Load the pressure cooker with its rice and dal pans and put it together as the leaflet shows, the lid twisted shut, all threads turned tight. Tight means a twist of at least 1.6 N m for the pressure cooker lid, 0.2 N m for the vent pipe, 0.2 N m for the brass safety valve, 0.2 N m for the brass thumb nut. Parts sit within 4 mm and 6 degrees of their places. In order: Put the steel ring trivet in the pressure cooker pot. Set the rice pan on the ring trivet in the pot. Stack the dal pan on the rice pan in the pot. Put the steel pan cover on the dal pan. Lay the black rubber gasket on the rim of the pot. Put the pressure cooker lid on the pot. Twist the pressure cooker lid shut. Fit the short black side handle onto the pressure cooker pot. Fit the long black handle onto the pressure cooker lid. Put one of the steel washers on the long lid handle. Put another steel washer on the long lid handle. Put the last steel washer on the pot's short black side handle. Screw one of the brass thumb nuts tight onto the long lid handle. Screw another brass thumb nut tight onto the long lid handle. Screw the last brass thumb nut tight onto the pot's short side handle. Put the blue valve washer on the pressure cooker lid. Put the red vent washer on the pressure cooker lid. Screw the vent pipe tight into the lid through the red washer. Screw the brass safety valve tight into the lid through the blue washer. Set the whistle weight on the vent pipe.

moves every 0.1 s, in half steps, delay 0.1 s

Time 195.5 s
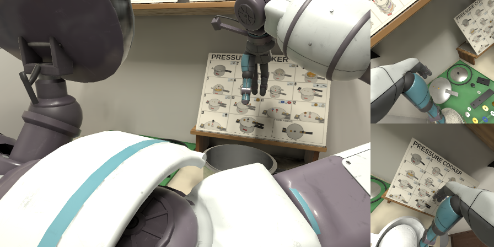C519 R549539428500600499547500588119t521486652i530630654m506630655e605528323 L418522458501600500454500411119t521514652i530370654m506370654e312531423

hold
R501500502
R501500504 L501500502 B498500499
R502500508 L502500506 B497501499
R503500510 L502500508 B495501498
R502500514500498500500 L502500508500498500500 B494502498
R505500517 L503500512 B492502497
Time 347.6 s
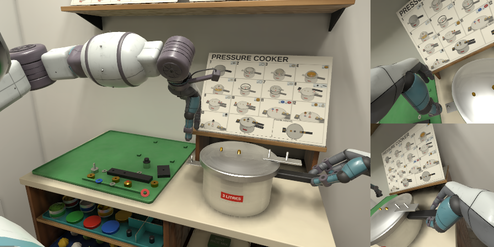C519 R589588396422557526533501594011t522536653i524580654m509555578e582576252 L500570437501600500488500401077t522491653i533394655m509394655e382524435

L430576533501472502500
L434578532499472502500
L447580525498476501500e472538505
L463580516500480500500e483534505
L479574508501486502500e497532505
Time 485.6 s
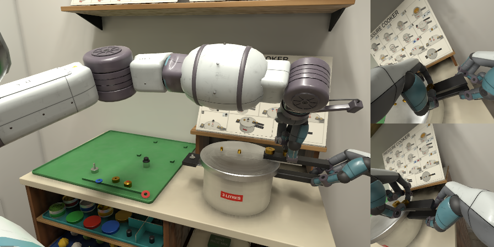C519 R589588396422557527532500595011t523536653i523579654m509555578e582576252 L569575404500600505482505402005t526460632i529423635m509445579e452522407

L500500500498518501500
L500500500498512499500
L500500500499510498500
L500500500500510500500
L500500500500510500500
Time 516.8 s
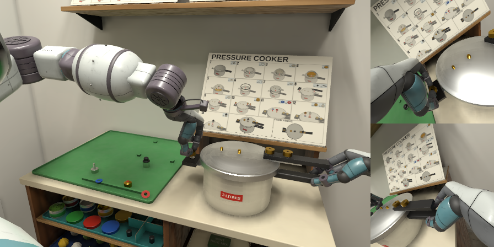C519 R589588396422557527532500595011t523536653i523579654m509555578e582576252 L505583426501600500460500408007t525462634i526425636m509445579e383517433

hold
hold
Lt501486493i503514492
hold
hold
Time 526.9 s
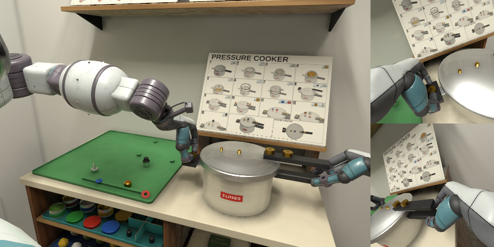C519 R589588395422557527532500595011t523536653i523580654m509555578e582576252 L503588429527596496470504405014t524467634i526419635m509446593e369529436

L475500461t498497499e485492498
L509500458t500499500
L537500478t501500500
L549500483t501501500i500501500
L543502482i501504499
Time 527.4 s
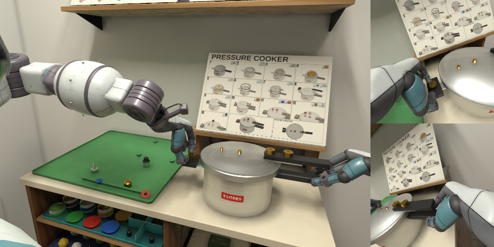C519 R590588396422557527532500595011t523536653i523580654m509555578e582576252 L505588423527596496470504405014t524465633i525415636m509446593e373528436

L533500508e529498500
L525498539i500504499e510496499
L513498540i500501500
L503506518
Li500499501
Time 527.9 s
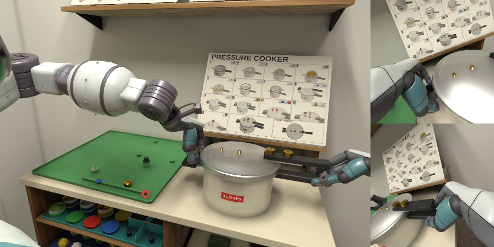C519 R589588396422557527532500595011t523536653i523580654m509555578e582577252 L511588427527596495470504405014t525467634i526419635m509446593e378528436

Lt499498499i500499500
L497498503
L482498503t499497499
L464498505t498497499
L453498517
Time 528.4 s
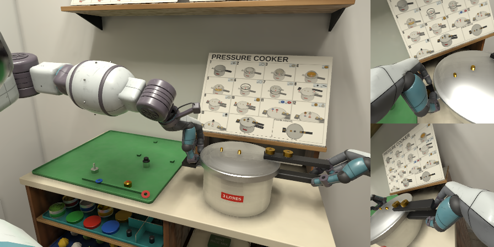C519 R589588396422557527532500595011t523536653i523580654m509555578e582576252 L509588427527596496470504405015t527467634i526418635m509446593e376528436

L450498522t496496498
L460500496t497495498e462500498
L475500461e487492497
L509500458t501500500e521492501
L535504476t501502501e544498501
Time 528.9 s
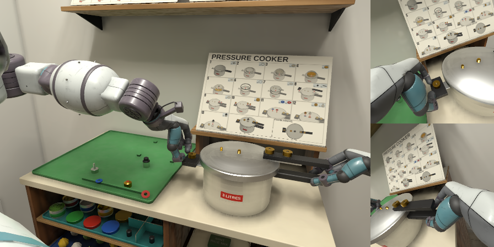C519 R589588396422557527532500595011t523536653i523580654m509555578e582576252 L500588424527596496470504405011t523463632i526417635m509446593e368529436

L549498483e552490501
Rt505530490 L543504482
L536494509i500504500
L522500537i500504500
L496498540i500501500
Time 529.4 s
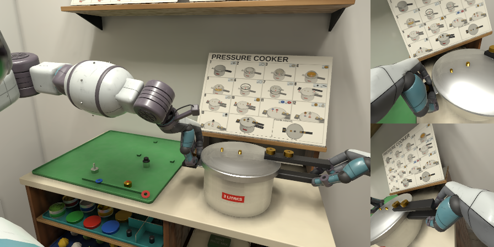C519 R590588396422557527532500595011t523536653i523580654m509555578e582576252 L510588424527596496470504405013t524465633i526418635m509446593e377528436

L470500520e461500500
L455500518i500499500e450500499
L452500521e448502497
L460498496t497497498e460502498
L475500461t498497498e485500500
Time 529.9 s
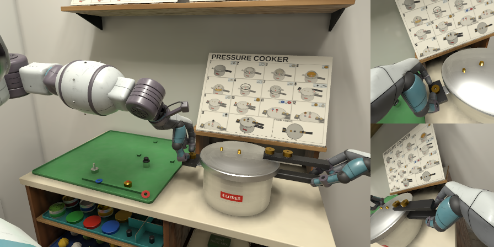C519 R589588395422557527532500595011t524536654i523579654m509555578e582576252 L502588429527596496470504405014t524466634i526418635m509446593e369529436

L508498459t500499500e520492499
L536500478
L547504481
L547500481i501504499
L535502507i501505499
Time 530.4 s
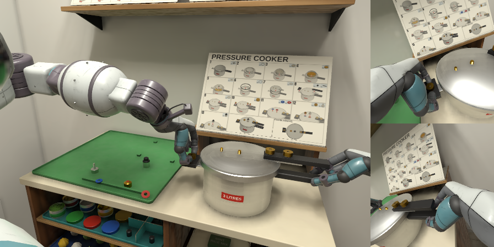C519 R590588396422557526532500595011t523536653i523579654m509555578e582577252 L508588422527596495470504405014t524465633i525416636m509446593e376528436

L522500537i501504499e508498500
Re499494498 L496500540i500501500
L470498520i499499500
L455498516t499499499
L451502519t497497498i500499500
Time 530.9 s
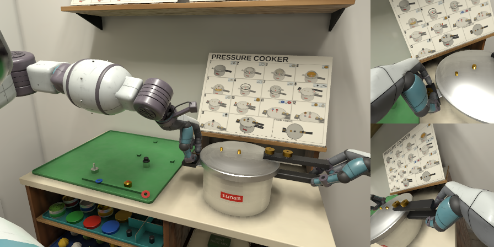C519 R589588395422557527532500595011t524536654i523579654m509555578e582576252 L506588428527596496470504405015t526467635i526419635m509446593e372528436

L460500496t497497498
L475500461
L509500458
L537500478t501500500e546490500
L549502483
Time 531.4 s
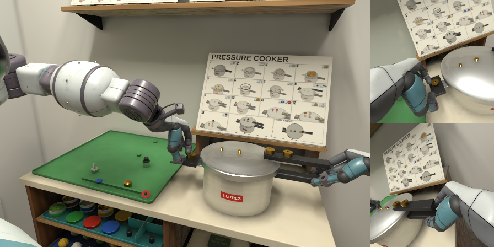C519 R589588395422557527532500595011t523536653i523580654m509555578e582576252 L501587424527596496471505405014t523465633i525416636m509446593e368529436

L545502482
L533498508i501504499
L521500540i501504499
L496502540i500501500e484504502
L470500520e463498500
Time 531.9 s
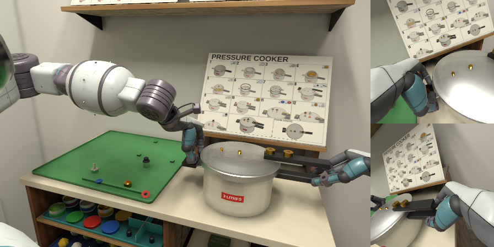C519 R589588396422557526532500595011t523536654i523579654m509555578e582577252 L510588426527596495470504405013t525466633i526419635m509446593e377529436

L455498516t498499500e448502499
L449506520t496498499i500499500e446508498
Re500498500 L462500496
L475502461e489500499
L509494458e521496501
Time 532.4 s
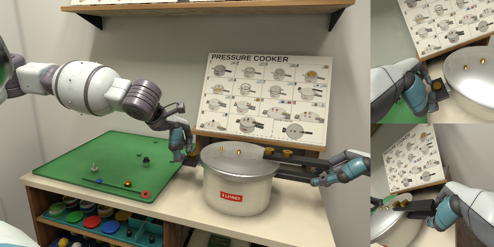C519 R589588396422557526532500595011t523536654i523579654m509555578e582575252 L500587426528596496470505405013t523465633i526418635m509446593e367528436

L535506476t501500500
L549504481
L546504479i501505499
L535502507
L525500539i500505499e513502501
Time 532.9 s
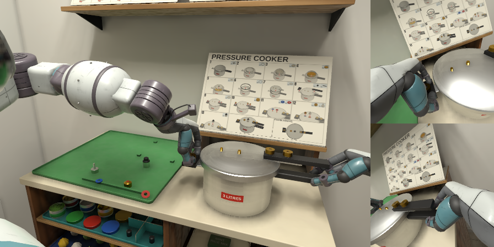C519 R589588396422557526532500595011t523536654i523580654m509555578e582577252 L509588422527596496470504405013t524465633i526418635m509446593e377528436

L513500540i500501500e502498499
Li500499500
hold
Lt499499500
L497502503
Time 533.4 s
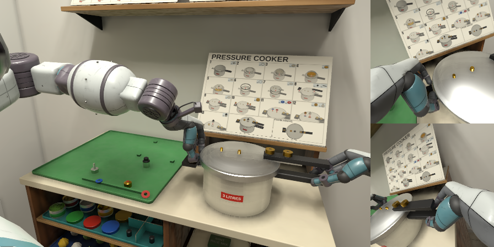C519 R589588396422557527532500595011t523536654i523580654m509555578e582576252 L511587427527596496470504405013t525466633i526419635m509446593e377528436

L482502503t498499500
L466500503
L454500514
L452502521t496498499
L460502496t496497499e460502498
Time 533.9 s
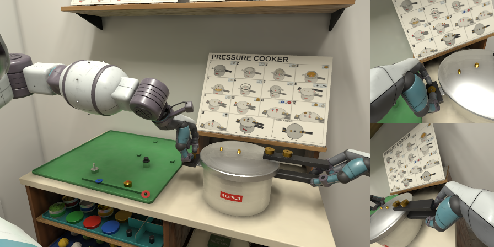C519 R589588395422557527532500595011t524536654i523579654m509555578e582576252 L503587429527596496470505405014t524467634i526418635m509446593e369530436

L475502461e487492497
L508500459t501500500e520488499
L535502476
L551500482t502501500
L549500481
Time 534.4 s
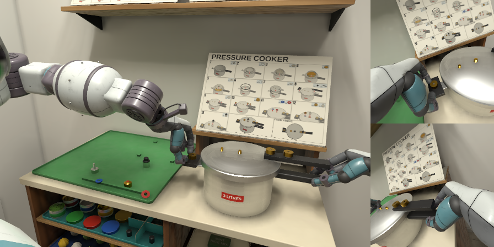C519 R590588396422557527532500595011t523536654i523580654m509555578e582576252 L505588423527596496471504404014t524465633i525415636m509446593e373528436

L537500507i501504499
L522498537i500503500e508498500
L494500541i500501500
L470498520
L455498516i500499500
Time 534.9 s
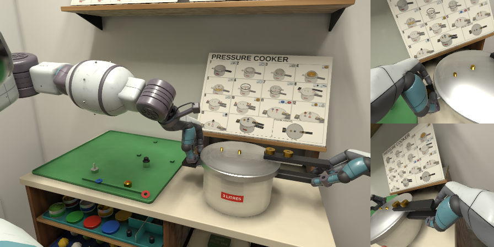C519 R589588395422557526532500595011t524536654i523579654m509555578e582576252 L508588427527596495470504405015t527468634i526419635m509446593e374528436

L452500521t497497499
L460502496t496496498e458502499
L475502461t498497499e489490497
L509500458t500499500
L537500482500498500500t501501500
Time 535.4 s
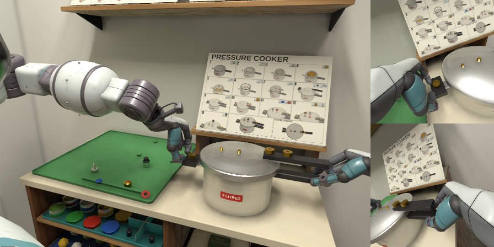C519 R589588396422557526532500595011t524536654i523579654m509555578e582576252 L500588424527596496470504405012t523464633i526418635m509446593e367529436

L538502502498486501500i500501500
Rt502531488i505472489 L529502507500472500500
L516502504501464502500e560490499
L502500501502462501500i500502500e557484495
L498500499502462499500
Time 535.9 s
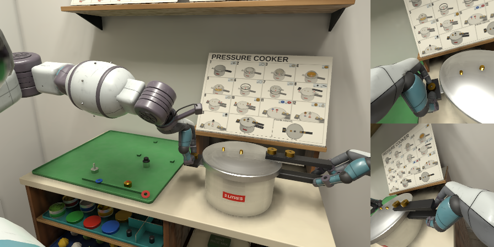C519 R590588395422557527533500594011t523536653i523580654m509555578e582576252 L506588425528596501490504401013t524465633i526418635m509446593e379528436

L499502498502464499500
L501502498501476502500
L500500500
hold
hold
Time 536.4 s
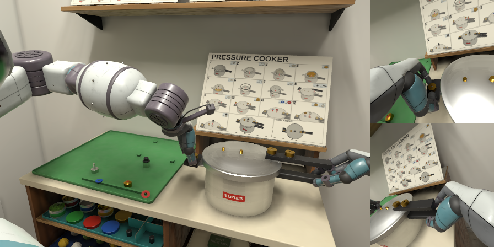C519 R590588395422557527533500594011t522537653i523580654m509555578e582576252 L506588425527596507511504401013t524465633i526418636m509446593e388526435

Li500500499
hold
L502500501t500497501i500504500
L509502502t500496500
L511502501499500498500t500496500i500499500
hold
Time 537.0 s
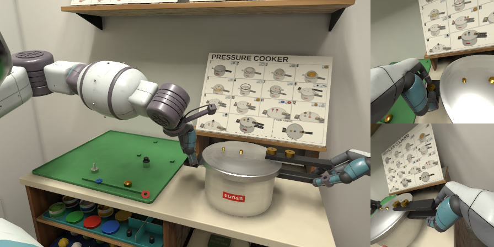C519 R590588395422557527533500594011t523536653i523580654m509555578e582576252 L507588425527596507511504401009t524462633i526420636m509446593e389527435

Lt500503500i500502499
Lt501497498i502509497m500500498
Lt502489495i503515494m500501496
Lt502484493i503518492
Lm500500496
L499498498500504500500t502484493i503517492m500500496
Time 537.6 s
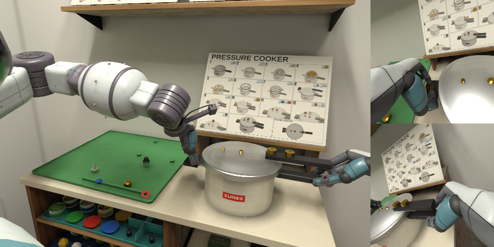C519 R590588395422557527533500594011t522537653i523580654m509555578e582576252 L507588426527596507511504401006t524461632i526422635m509447589e389527435

L498500501500514500500m500500496e482496501
L498500501500522500500m500500496
L500500500500524500500m500500496
L500500500500524500500
L500500500499524498500m500500497
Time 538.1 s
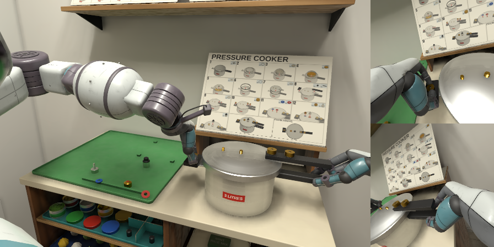C519 R590588395423557527533500594011t522537653i523580654m509555578e582576252 L507588426527596503496505400006t526461633i526423635m509446583e383527436

L500498500499522498500
L500498500500516500500m500499498e478500502
L500498500500510500500
L500498500500508500500t499484492m500498499
L500500500500508500500
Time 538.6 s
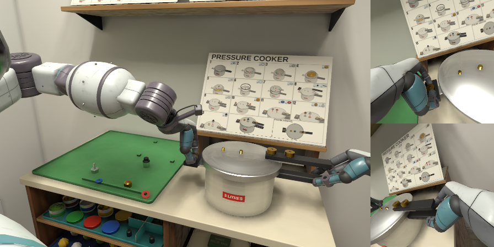C519 R590588395423557527533500594011t522537653i523580654m509555578e582575252 L507588426528596499482505402006t527461633i526423635m509445580e378528436

L500500500500510500500
L500498500500510500500
L500498500499510498500
L500500500500508500500
L500498500500508500500
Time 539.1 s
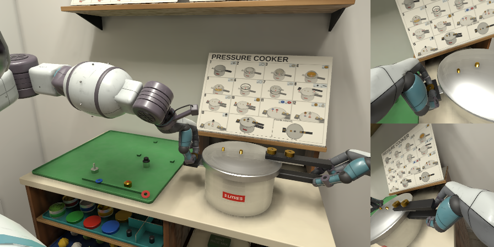C519 R590588395423557527533500594011t522537653i523580654m509555578e582575252 L507588426528596497476505403007t527461633i526423635m509444579e376529436

L500498500500510500500
L500498500500510500500
L500498500500512500500e485498500
L500500500500518500500
L500498500500520500500
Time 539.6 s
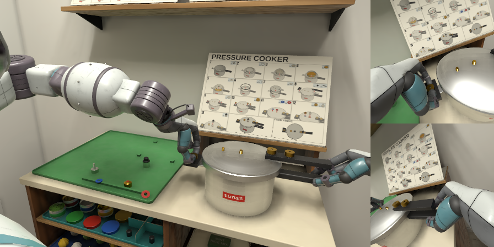C519 R590588395422557527533500594011t522537653i523580654m509555578e582575252 L507588426527596495467505406007t527461633i526423635m509444579e372530436

L500500500498516501500
L500500500498512501500
L500498500499510498500
L500500500500508500500t498485492i503517491
R500500500500500500500 L500500500500498500500
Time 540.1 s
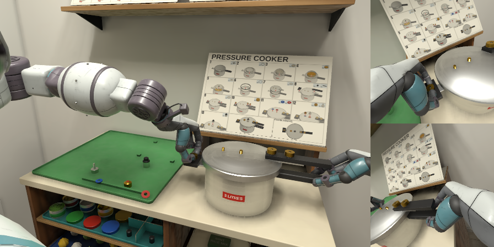C519 R590588395423557527533500594011t522537653i523580654m509555578e582575252 L507588426527596492456504410007t527461633i526423635m509444579e369531436

hold
hold
hold
hold
L498500501500512500500
L500500500500522500500
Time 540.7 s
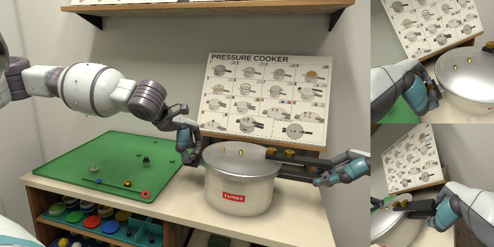C519 R590588395423557527533500594011t523537653i523580654m509555578e582575252 L507588426527596492457504410007t526461633i526423635m509444579e369531436

L500500500500526500500
L500500500498524501500
L500500500498516501500
hold
hold
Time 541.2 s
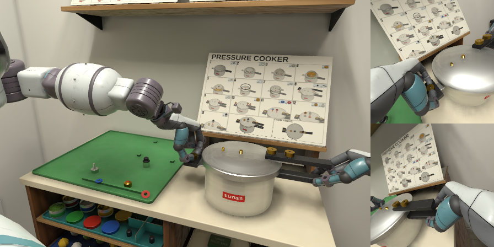C519 R590588395423557527533500594011t523537653i523580654m509555578e582575252 L507589426524596487443504418007t527461633i526423635m509444579e365533436

Lt497488495i502513494
Lt499496498i501505498
Lt500501500i500500501
L500500500i500499500
Lt500501500
Rt502530490i505470489 Li500499499
Lt500503500i500498499
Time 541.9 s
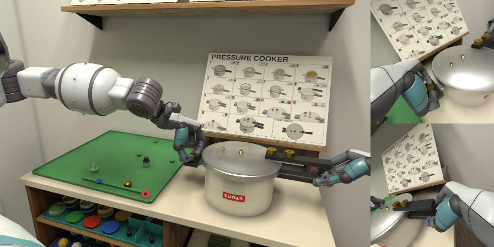C519 R590588395423557527533500594011t523537653i523580654m509555578e582575252 L507588426524596487442504419010t527463633i526421635m509444579e365533436

Lt499505500i499496500
hold
Lt499501500m500501505
Lt499500500
hold
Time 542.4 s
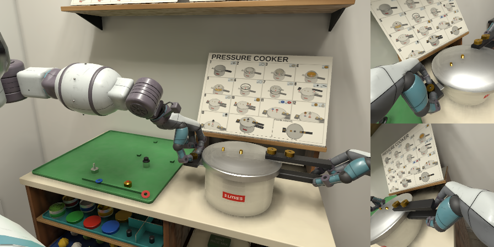C519 R590588395423557527533500594011t523536653i523580654m509555578e582575252 L507588426524596487442504419015t527467633i526417635m509445582e365533436

Lt499500500
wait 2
Lt499501500m500501504
Lt498501500i500499500m500501506
Lm500500506
Lt498501501m500500504
L500486500m500500503e501488498
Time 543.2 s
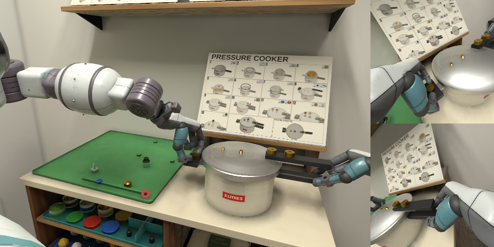C519 R590588395423557527533500594011t523536653i523580654m509555578e582575252 L507588426524596487442504419016t524467633i526416635m509446590e365533436

Re500500500 L500462500e499474496
L500454500
L499474498t501500500
R498500501
hold
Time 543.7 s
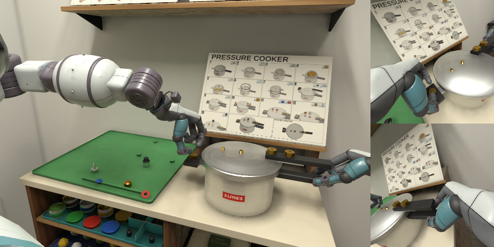C519 R590588395423557527533500594011t523537653i523580654m509555578e582575252 L507582426525596487442504419016t523468634i526416635m509446592e365529436

hold
L476490502506496509500t500499499i500501500
L451480503511494520500t500496499i500503499m500500499
L430472502514492527500t500499500i500501500m500500501e484450488
L418476501515492531500t500497499i500503499m500500499e484450486
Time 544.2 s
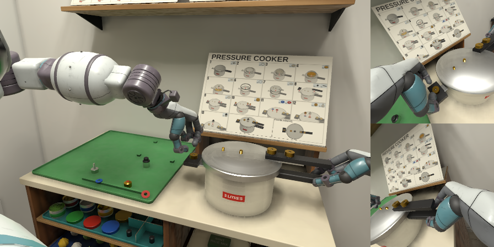C519 R590588395423557527533500594011t522537653i523580654m509555578e582575252 L502580426519598491444504418015t524467633i526417635m509446592e364526435

L405492503512492528500t500501500i500500501m500500501e463468487
L398512505508492521500t500500499i500501500m500499500e441492489
L394530506503492512500t500501501i500499501m500500501e424512487
L396538505501492504500i500499500e413526484
L398544505501492502500e402530481
